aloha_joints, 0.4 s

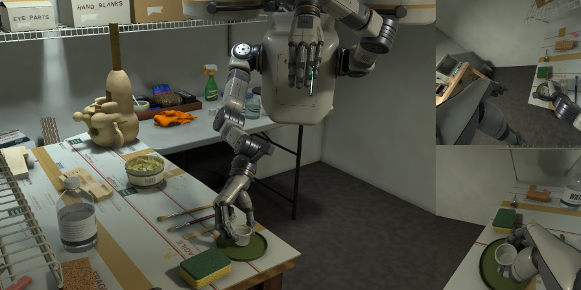R joints 50 5 -33 56 -2 -58 89, 682 -94 32, 43 39 -81, 68 -73 1, 32, tips 15 22 125, 24 69 125, 6 69 125, -10 41 59, -21 41 54. L joints 116 9 -75 62 74 -97 51, 531 2 376, 0 0 -100, -100 0 0, 96, tips 15 12 123, 21 -106 124, 4 -106 125, -13 -107 122, -28 -104 102. Torso joints 622. Camera 1551 23 615, -91 -18 -38, -20 98 0
[2.023, 0.150, -1.301, 1.086, 1.288, -1.689, 0.894, 1.00, 0.015, 0.012, 0.123, 0.021, -0.106, 0.124, 0.004, -0.106, 0.125, -0.013, -0.107, 0.122, -0.028, -0.104, 0.102, 0.868, 0.086, -0.570, 0.978, -0.040, -1.004, 1.560, 0.33, 0.015, 0.022, 0.125, 0.024, 0.069, 0.125, 0.006, 0.069, 0.125, -0.010, 0.041, 0.059, -0.021, 0.041, 0.054, 0.622]

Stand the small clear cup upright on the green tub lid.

[2.022, 0.150, -1.301, 1.086, 1.288, -1.689, 0.894, 1.00, 0.015, 0.012, 0.123, 0.021, -0.106, 0.124, 0.004, -0.106, 0.125, -0.013, -0.107, 0.122, -0.028, -0.104, 0.102, 0.865, 0.083, -0.571, 0.967, -0.046, -0.991, 1.565, 0.18, 0.015, 0.029, 0.124, 0.023, 0.065, 0.124, 0.006, 0.067, 0.125, -0.010, 0.042, 0.059, -0.021, 0.041, 0.054, 0.622]
